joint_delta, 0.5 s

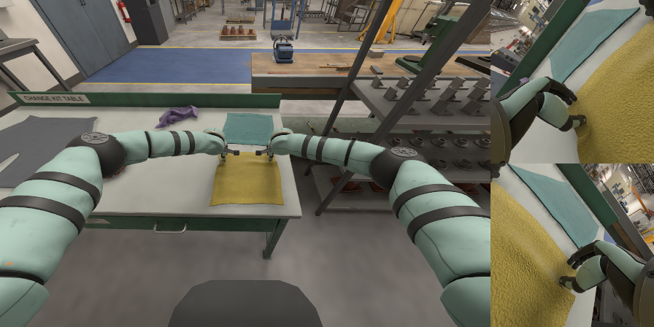R joints 78 35 -82 70 64 -62 86, 641 -110 218, 0 0 -100, 100 0 0, 26, tips 13 23 104, 18 62 105, 4 62 104. L joints 86 33 -96 69 68 -55 91, 641 93 218, 0 -1 -100, -100 0 0, 32, tips 13 -18 104, 17 -62 105, 3 -64 104. Torso joints 245. Base. Head 0 42. Camera 138 0 752, 66 0 -75, 0 -100 0

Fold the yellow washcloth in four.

R498497499492501504495521t500494500i499504500m500510501 L498497499494502502496499t500502500i500495500m500495500 B500500500 E499500
